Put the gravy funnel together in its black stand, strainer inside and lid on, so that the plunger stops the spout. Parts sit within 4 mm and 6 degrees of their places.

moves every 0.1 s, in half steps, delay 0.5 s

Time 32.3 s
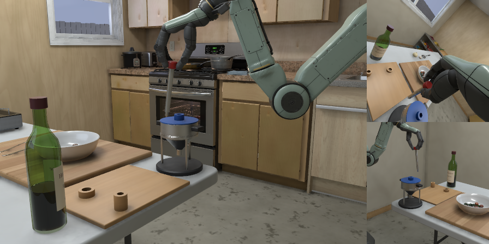C512 R496506506480597515403479509020t520537648i528575650m505577650r484570645e575532493

R505514507
hold
hold
hold
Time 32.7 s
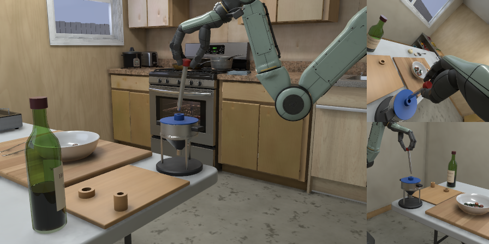C512 R504507521478596519403476509020t520537648i528575650m505577650r484570645e582536501

hold
R500502500502498504500t501520494m500490496
R502506502503498508500
R502508504
R500508504
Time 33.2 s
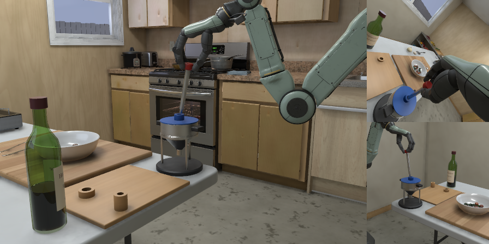C512 R505509522478596519403476509020t520537648i528575650m505577650r484570645e584538501

R496512502
R496514502
R496516502
R496516504
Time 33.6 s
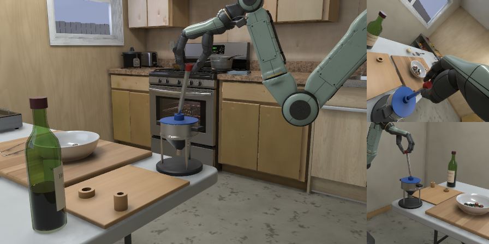C512 R505510522474594520404472508020t520537648i528575650m504577650r484570645e587540501

R497512506498500500500
R497506506496500498500
hold
hold
